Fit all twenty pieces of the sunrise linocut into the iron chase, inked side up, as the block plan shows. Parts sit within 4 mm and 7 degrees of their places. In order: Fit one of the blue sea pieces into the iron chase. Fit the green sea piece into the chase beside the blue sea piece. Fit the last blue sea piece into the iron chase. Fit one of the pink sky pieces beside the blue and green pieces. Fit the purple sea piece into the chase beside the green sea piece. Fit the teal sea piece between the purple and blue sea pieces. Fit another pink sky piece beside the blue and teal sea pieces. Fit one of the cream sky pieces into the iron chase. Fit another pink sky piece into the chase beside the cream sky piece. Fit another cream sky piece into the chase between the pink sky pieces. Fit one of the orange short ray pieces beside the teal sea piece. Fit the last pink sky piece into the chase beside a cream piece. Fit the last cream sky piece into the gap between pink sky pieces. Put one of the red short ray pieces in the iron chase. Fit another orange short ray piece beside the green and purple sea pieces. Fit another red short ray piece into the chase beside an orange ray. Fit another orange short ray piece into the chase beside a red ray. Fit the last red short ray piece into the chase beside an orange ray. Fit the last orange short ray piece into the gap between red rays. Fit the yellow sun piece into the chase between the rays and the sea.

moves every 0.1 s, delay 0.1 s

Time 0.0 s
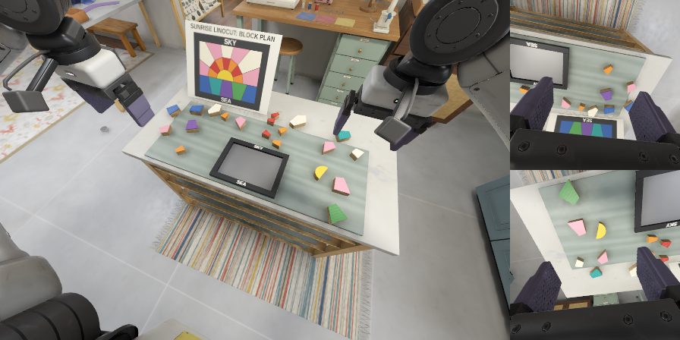C560 R555562308500600500406500535094e607551257 L436560319500600500406500535094e369551290 E521560

hold
E490496
E466487
E438476
E421469
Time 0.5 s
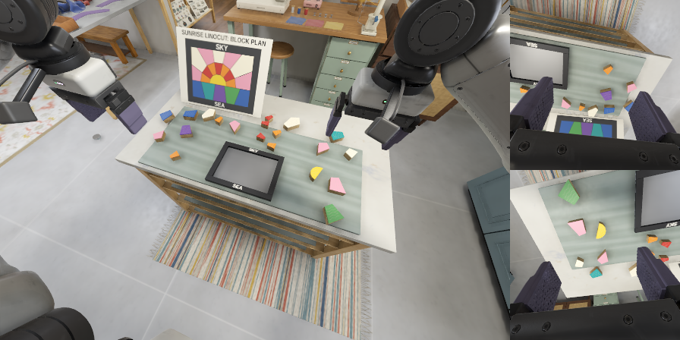C559 R552562310500600500405500531094e606552261 L432560316500600500405500532094e367551284 E517558

E426471
E450481
hold
hold
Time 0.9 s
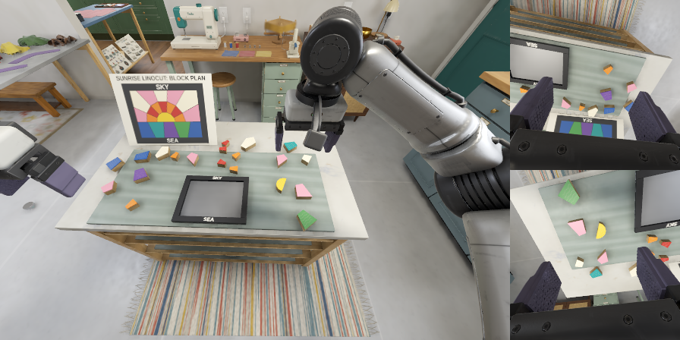C552 R526563319500600500400500504094e592552286 L409560293500600500400500505094e355551244 E501552

hold
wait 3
B500501500
B500510500
B500524500
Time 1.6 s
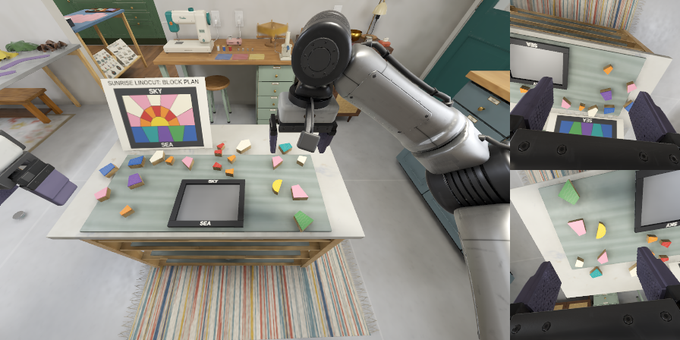C552 R522566319500600500400500501094e589555288 L406564288500600500400500502094e354555238 E500552

B500539500
B500550500
B500556500
B500557500
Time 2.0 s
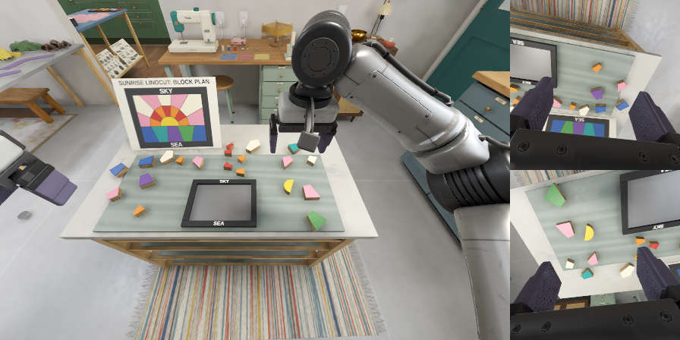C552 R518565319500600500400500499094e585554289 L403562287500600500400500500094e351553236 E500552

B500552500
B500541500
B500526500
B500511500
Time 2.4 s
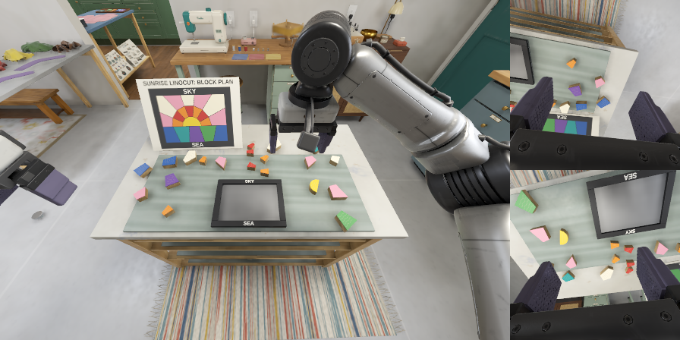C552 R521562319500600500400500499094e589552290 L405559287500600500400500500094e354551236 E500552

hold
hold
hold
hold
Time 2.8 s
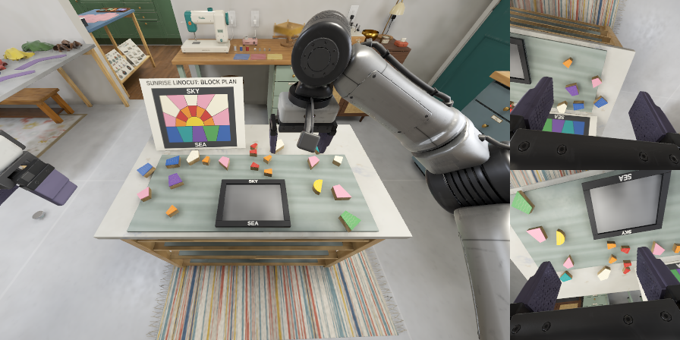C552 R526567320501600500400501499094e593557290 L410565288500600500400500500094e358556236 E500552

hold
hold
hold
R505502501500495500500e506496497 L501504504500505500500
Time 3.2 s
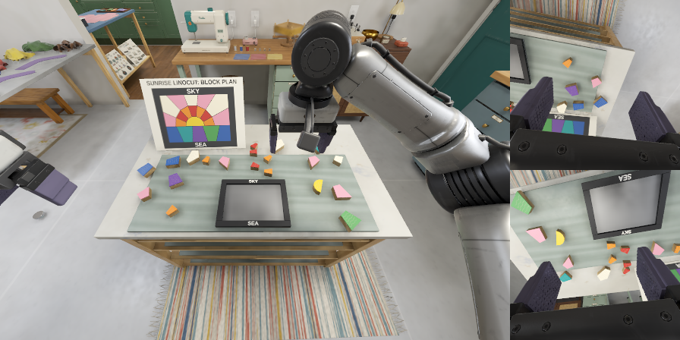C552 R526567320500600500400500499094e593557290 L410565288500600500400500500094e358556236 E500552

R511504501500490500500e514491493 L503510510500510500500
R520505502500486500500e522490489 L506517517500515500500
R526507504500483500500e526488486 L508522522500518500500
R532510505500481500500e529488483 L509528528500519500500
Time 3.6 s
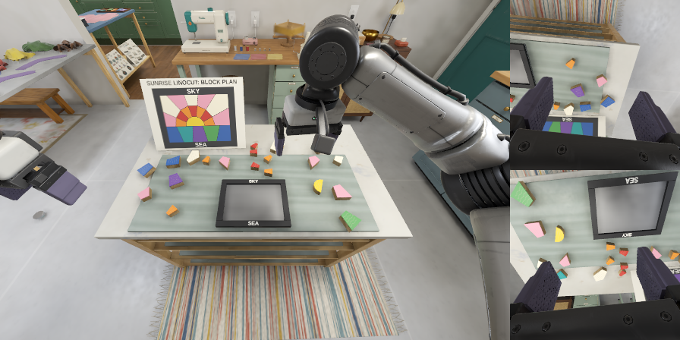C552 R530569320500600500401500487094e598554287 L411569292500600500401500513094e359557238 E500552

R537512504500481500500e532490480 L509531531500519500500
R540512505500482500500e531491479 L510531530500519500500
R540512505500482500500e528497481 L509528527501519500500
R539512505500481500500 L506523522501519500500
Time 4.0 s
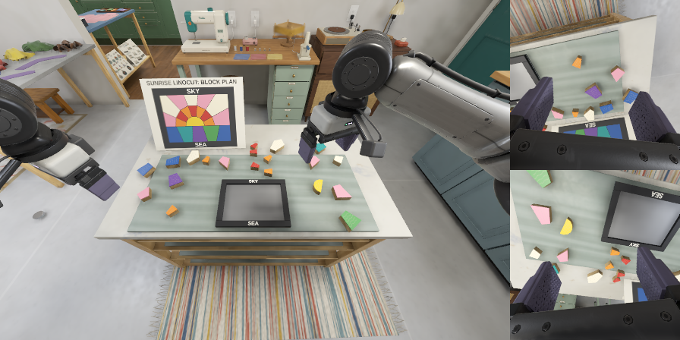C552 R545573322500600500408500460094e611549279 L415581304500600499409501540094e363560246 E500552

R539513505500481500500 L504517516500519500500
R539513505500481500500 L503511511500519500500
R540513505500482500500 L503508507501520500500
R539514505500482500500 L501504503500521500500
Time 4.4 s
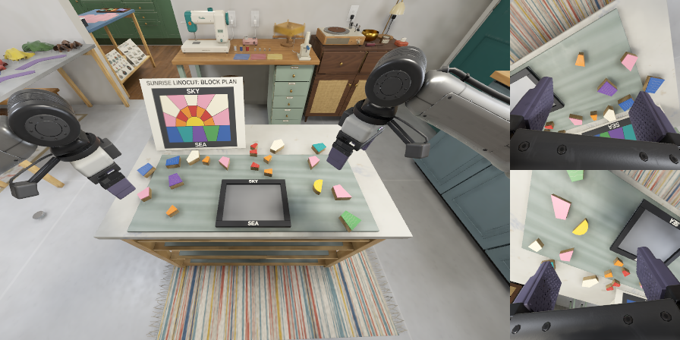C552 R562579325500600500423500436094e622554273 L417589311500600499424501565094e365562252 E500552

R538515504500481500500 L500501500500522500500
R535515504500481500500e517507484 L500500500500517500500
R531513504501482500500 L500500500500511500500
R525511503501482500500 L500500500500506500500
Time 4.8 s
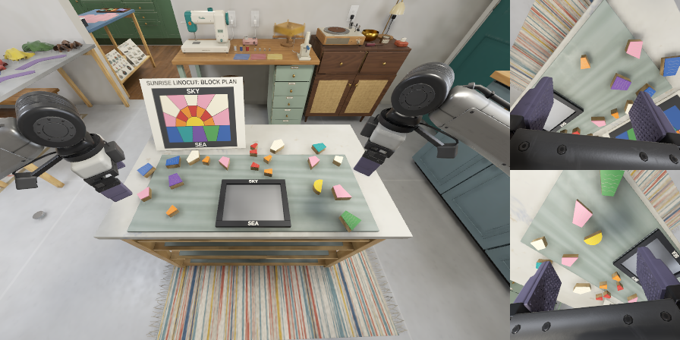C552 R578585326500600500444499417094e630558266 L418590312500600500446500584094e365564252 E500552

R519509503500482499500
R512507502500485499500
R507505501500488500500
R503503500
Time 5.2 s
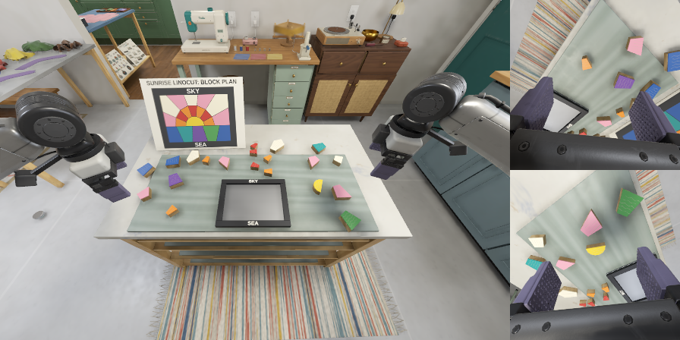C552 R587589328500600500466500406094e633561263 L418590312500600500451500587094e365564252 E500552

R501501500500498500500
hold
hold
R500506497500505500472 L497503504501504500472
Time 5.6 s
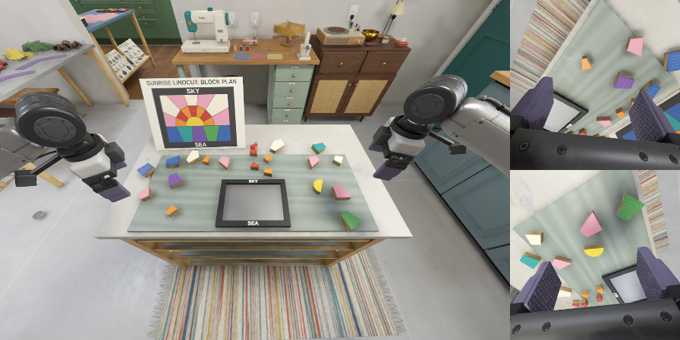C552 R587590328500600500472500404094e633561262 L418590312500600500450500587094e365564252 E500552

R499513494500511500500 L495507509502509499500
R498521490500516500500 L491512514502513499500
R497528487500518500500 L488516519503516498500
R496536483500519500500 L485520525503517498500e501505502
